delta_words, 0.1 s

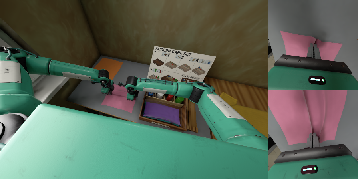R -16 641 320, -1 100 0, 28 0 96, 2. L -195 641 371, 0 100 -1, 28 1 96, 2. Base. Head 12 57. Camera 655, 0 84 54, 100 0 0

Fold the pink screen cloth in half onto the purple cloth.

R right 0 tipaway 0 close 1 L right 0 tipaway 0 close 1 B500500500 E500500
